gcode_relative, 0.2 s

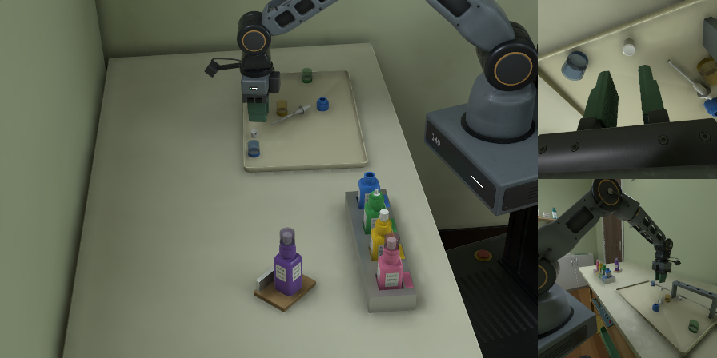R 543 -188 71, -1 1 -100, -47 -88 0, 25. Base. Camera 1086 1373 1082, -27 -76 -58, -93 36 -3

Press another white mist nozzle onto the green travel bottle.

G91 G1 X0.7 Y-4.5 Z-17.7 A0.1 B-0.1 C2.7 S25.2
